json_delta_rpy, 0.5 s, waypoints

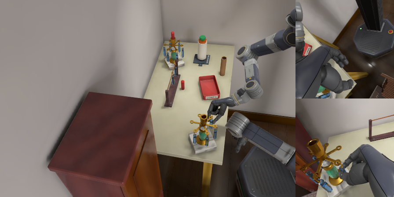R 489 1 126, 49 59 -64, 78 -63 0, 0, tips 16 37 125, 16 59 126, 7 44 68, -10 42 60, -21 40 55. L 404 169 142, 13 16 -98, 59 78 21, 40, tips 14 -19 125, 23 -74 125, 6 -74 125, -10 -40 66, -21 -39 59. Base. Camera 724 829 1215, 5 -68 -73, -99 5 -11

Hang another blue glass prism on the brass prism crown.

{"right": {"position": {"x": 0.1, "y": -0.6, "z": -2.6}, "rotation": {"roll": 0.0, "pitch": 0.0, "yaw": -0.1}, "thumb": {"thumb_x": 0.6, "thumb_y": 6.0, "thumb_z": -1.6}, "index": {"index_x": 0.7, "index_y": -5.2, "index_z": -1.4}, "middle": {"middle_x": 0.0, "middle_y": 0.0, "middle_z": 0.1}, "ring": {"ring_x": -0.1, "ring_y": 0.0, "ring_z": -0.1}, "little": {"little_x": -0.2, "little_y": 0.0, "little_z": 0.0}}, "left": {"position": {"x": 0.0, "y": -0.1, "z": 0.0}, "rotation": {"roll": 0.1, "pitch": 0.0, "yaw": 0.0}, "thumb": {"thumb_x": 0.1, "thumb_y": -0.1, "thumb_z": 0.0}, "index": {"index_x": 0.0, "index_y": 0.1, "index_z": 0.0}, "middle": {"middle_x": 0.0, "middle_y": 0.1, "middle_z": 0.0}, "ring": {"ring_x": -0.1, "ring_y": -0.2, "ring_z": -0.5}, "little": {"little_x": -0.6, "little_y": -0.1, "little_z": -0.4}}}
